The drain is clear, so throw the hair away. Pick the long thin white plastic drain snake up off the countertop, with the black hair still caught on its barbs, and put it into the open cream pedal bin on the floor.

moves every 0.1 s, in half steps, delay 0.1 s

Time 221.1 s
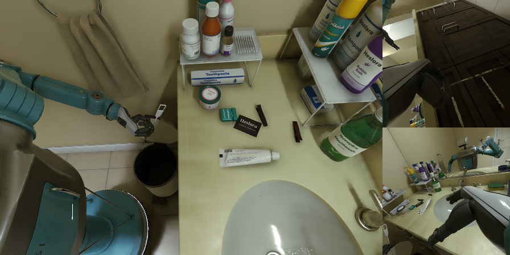C562 R496587211488554583599503512096t515488623i521606624m504606625e442613130 L459670343585544529465506593000t518459604i519447610m507455563e348613359

hold
hold
hold
hold
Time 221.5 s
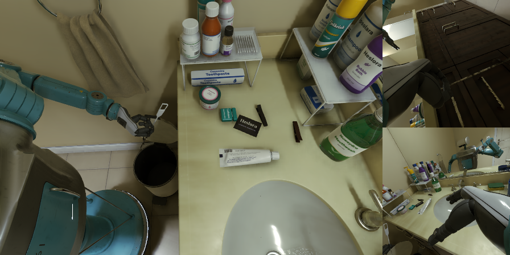C562 R496587211488554583599503512096t515488623i521606624m504606625e442613130 L459670343585544529465506593000t518459604i519447610m507455563e348613359

hold
hold
hold
hold
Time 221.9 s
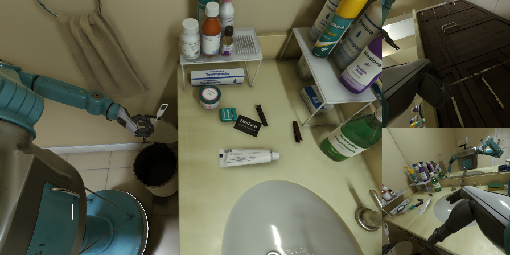C562 R496587211488554583599503512096t515488623i521606624m504606625e442613130 L459670343585544529465506593000t518459604i519447610m507455563e348613359

hold
hold
hold
hold
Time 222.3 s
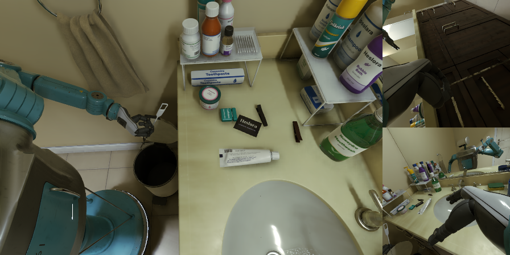C562 R496587211488554583599503512096t515488623i521606624m504606625e442613130 L459670343585544529465507593000t518459604i519447610m507455563e348613359

hold
hold
hold
hold
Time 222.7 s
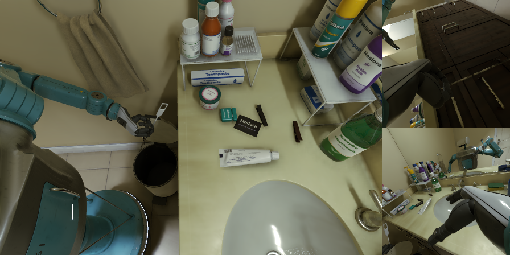C562 R496587211488554583599503512096t515488623i521606624m504606625e442613130 L459670343585544529465507593000t518459604i519447610m507455563e348613359

hold
hold
hold
hold
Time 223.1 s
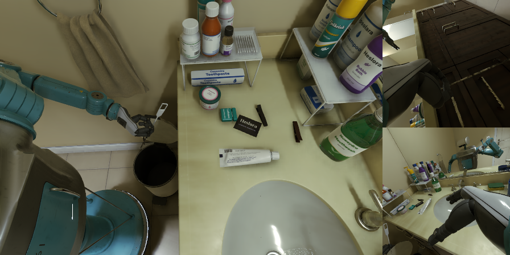C562 R496587211488554583599503512096t515488623i521606624m504606625e442613130 L459670343585544529465507593000t518459604i519447610m507455563e348613359

hold
hold
hold
hold
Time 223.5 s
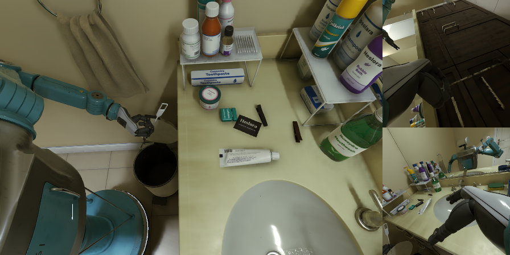C562 R496587211488554583599503512096t515488623i521606624m504606625e442613130 L459670343585544529465507593000t518459604i519447610m507455563e348613359

hold
hold
hold
hold
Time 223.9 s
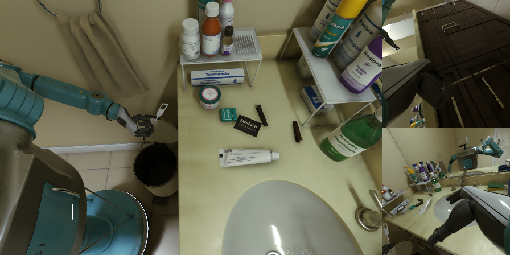C562 R496587211488554583599503512096t515488623i521606624m504606625e442613130 L459670343585544529465506593000t518459604i519447610m507455563e348613359

hold
hold
hold
hold
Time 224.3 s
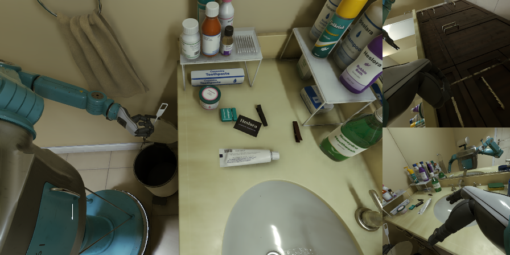C562 R496587211488554583599503512096t515488623i521606624m504606625e442613130 L459670343585544529465507593000t518459604i519447610m507455563e348613359

R502508500e500504496 L500508500e500508496
R504524500e499514492 L500522500e502520494
R504540500500500502500e501526488 L502538500e505530492
R502552500e499536486 L502550500e505540490
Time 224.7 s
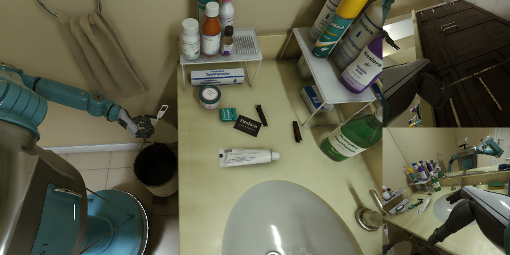C562 R497593211488554583599503512096t515488623i521606624m504606625e442616128 L459674343585544529465506593000t518459604i519447610m507455563e349617358

R502556500e497542488 L500556500e505546486
R500548500e501540490 L500548500500500502500e505538486
R498542500e503538492 L500542500e505534488
R500540500e503536492 L500540500500500500500e503534486
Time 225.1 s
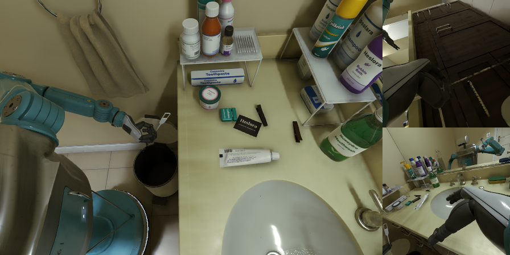C562 R497603211488554583599504512096t515488623i521606624m504606625e441625126 L459685343584545529465506593000t518459604i519447610m507455563e350626355

R498538500e503534492 L500540500e503534486
R496530500e505530492 L500532502500500498500e503528486
R496514500500500498500e507520493 L500516500e499518488
Re504506494 Le498506494
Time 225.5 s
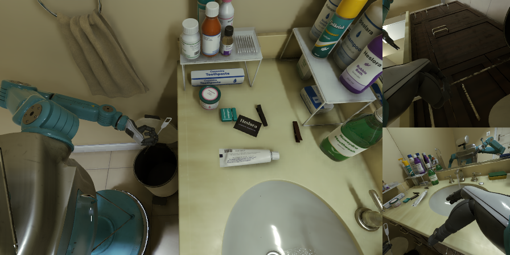C562 R496609211488554583599503512096t515488623i521606624m504606625e443632124 L459692343585544529465507593000t518459604i519447610m507455563e350632352

R496498500
hold
hold
hold
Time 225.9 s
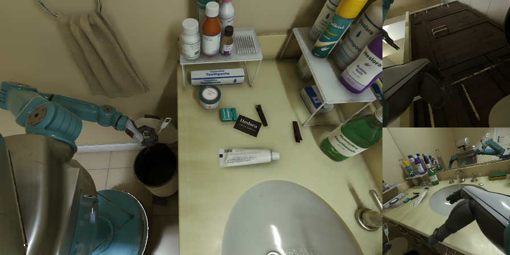C562 R496609211488554583599503512096t515488623i521606624m504606625e443631124 L459692343585544529465507593000t518459604i519447610m507455563e350632352

hold
hold
hold
hold
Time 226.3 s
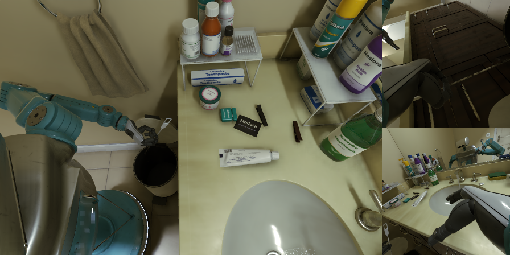C562 R496609211488554583599503512096t515488623i521606624m504606625e443631124 L459692343585544529465507593000t518459604i519447610m507455563e350632352

hold
hold
hold
hold
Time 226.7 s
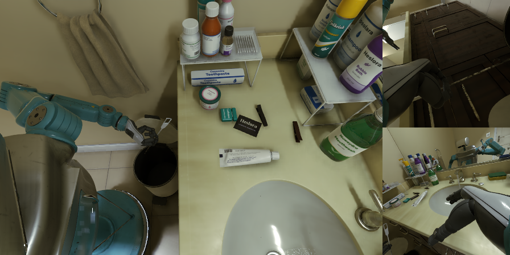C562 R496609211488554583599503512096t515488623i521606624m504606625e443631124 L459692343585544529465507593000t518459604i519447610m507455563e350632352

hold
hold
hold
L503514490500502498500
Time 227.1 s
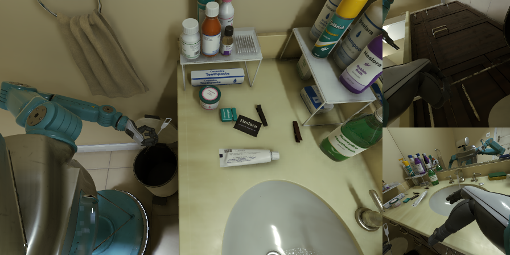C562 R496609211488554583599503512096t515488623i521606624m504606625e443631124 L459692343585544529465507593000t518459604i519447610m507455563e350632352

L508532477502504496500
L511552465504508494500
L512568455504510494500
L512576453502512494500
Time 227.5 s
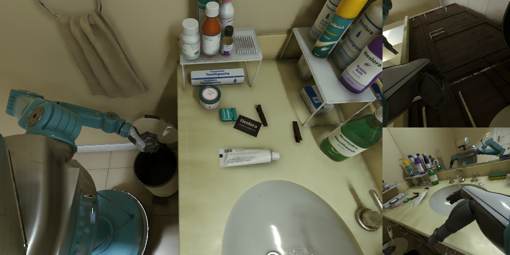C562 R496609211488554583599503512096t515488623i521606624m504606625e443631124 L461702336588540526470506595000t518459604i519447610m507455563e353643348

L513578457502512496500
L511580461502512498500
L509582465502512500500
L506584469502512504500
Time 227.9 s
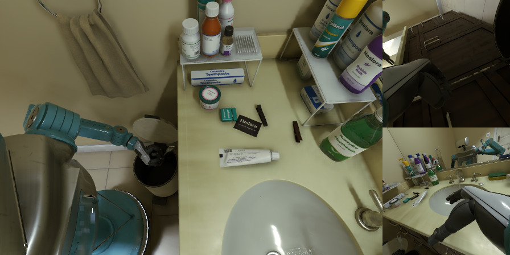C562 R496609211488554583599503512096t515488623i521606624m504606625e443631124 L464719327591537518478505597000t518459604i519447610m507455563e360657342

L502584476502512506500
L501586482503512508500
L499588488503512510500
L496588494503512512500
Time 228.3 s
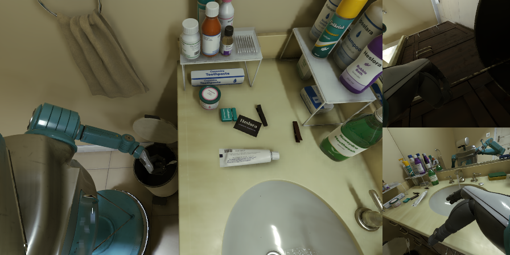C562 R496609211488554583599503512096t515488623i521606624m504606625e443631124 L464741322590541510488502599000t518459604i519447610m507455563e369666340

L494588500503510514500
L491586507505510518500
L489584511508510519500
L489570515507508517500
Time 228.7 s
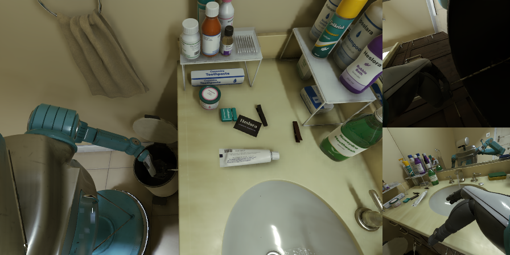C562 R496609211488554583599503512096t515488623i521606624m504606625e443631124 L462757323586550506494498600000t518459604i519447610m507455563e380672340

L491554515505506514500
L493540511505506512500
L495528508505504510500
L496514506
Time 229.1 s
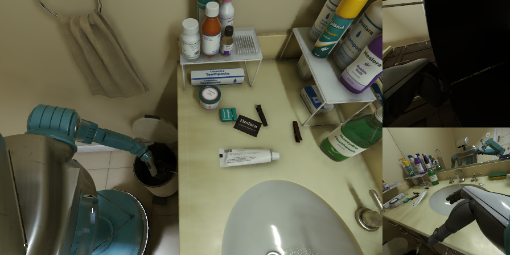C562 R496609211488554583599503512096t515488623i521606624m504606625e443631124 L460767326582557504499494600000t518459604i519447610m507455563e387675341

hold
hold
hold
hold
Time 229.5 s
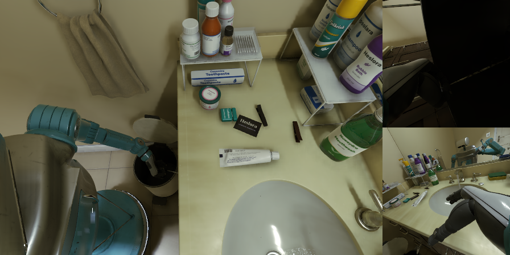C562 R496609211488554583599503512096t515488623i521606624m504606625e443631124 L460768326582557504499494600000t518459604i519447610m507455563e387675341

hold
hold
hold
hold
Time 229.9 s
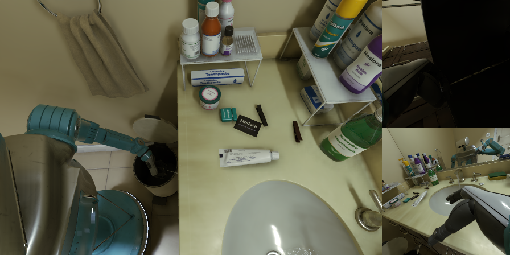C562 R496609211488554583599503512096t515488623i521606624m504606625e443631124 L460768326582557504499494600000t518459604i519447610m507455563e387675341

hold
hold
Lm500499500
Lt500503502i501501497m500500502
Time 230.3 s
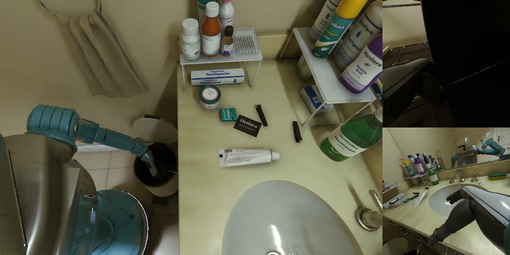C562 R496609211488554583599503512096t515488623i521606624m504606625e443631124 L460767326582557504499494600000t518459604i519447610m507455563e387675341

Lt499508503i499493498m500501504
Lt500510503i499488499m500501509
Lt500510503i499490499m500501505
Lt500506501m500500503
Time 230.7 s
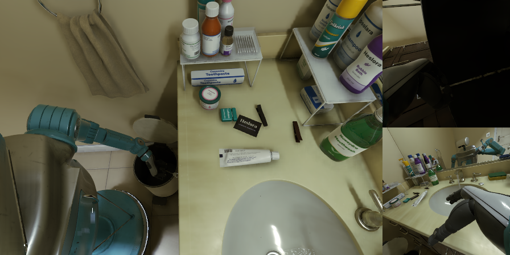C562 R496609211488554583599503512096t515488623i521606624m504606625e443631124 L460767326582557504499494600006t518468607i518437608m507456571e387675341

Lt500503500m500500504
hold
L498498500t499503499i499497500
L492488503
